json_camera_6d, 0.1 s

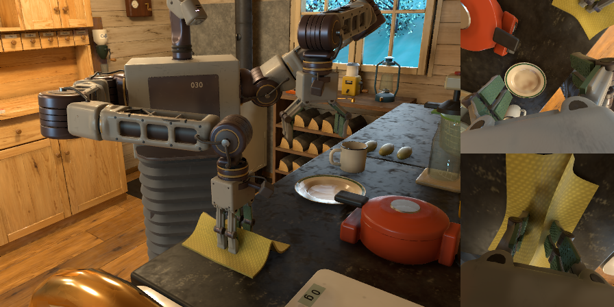R 11 182 853, 3 94 33, -61 28 -74, 39. L 195 -41 919, 2 94 34, -99 6 -10, 112. Camera 1383, -3 -94 -34
{"right": {"position": [0.011, 0.182, 0.853], "rotation": [0.793, 0.179, -0.583, -0.609, 0.284, -0.741], "gripper": 0.039}, "left": {"position": [0.195, -0.041, 0.919], "rotation": [0.117, 0.334, -0.935, -0.993, 0.062, -0.102], "gripper": 0.112}}

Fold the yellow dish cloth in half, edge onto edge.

{"right": {"position": [0.011, 0.186, 0.855], "rotation": [0.792, 0.181, -0.583, -0.609, 0.288, -0.739], "gripper": 0.038}, "left": {"position": [0.194, -0.041, 0.919], "rotation": [0.117, 0.333, -0.936, -0.993, 0.063, -0.101], "gripper": 0.112}}
